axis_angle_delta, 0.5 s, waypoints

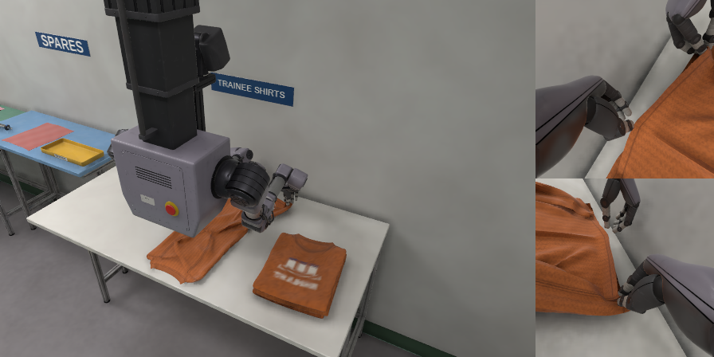R 624 -98 846, 0 0 -100, 80 60 0, 0, tips 13 41 125, 20 48 125, 5 50 126, -11 47 122, -28 48 109. L 688 87 857, 8 -5 -100, -83 54 -10, 7, tips 16 -36 124, 21 -58 124, 5 -58 125, -12 -57 121, -30 -58 109. Base. Camera -732 -669 1900, 76 38 -53, 46 -89 2

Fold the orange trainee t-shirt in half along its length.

right position: -0.2 0.4 1.8; rotation: -0.19 -0.03 -0.98 1.4; thumb: 0.6 3.2 -1.6; index: -0.2 -1.8 -0.9; middle: 0.0 -1.1 -0.6; ring: 0.0 0.0 0.0
left position: -6.5 2.2 4.6; rotation: 0.33 0.46 -0.82 7.4; gripper: 1.7; thumb: -0.1 0.6 0.0; index: 0.0 -0.6 0.1; middle: 0.0 -0.7 0.0; ring: 0.0 -0.7 0.0; little: -0.2 -0.7 0.0
base: 0.0 0.0 0.0
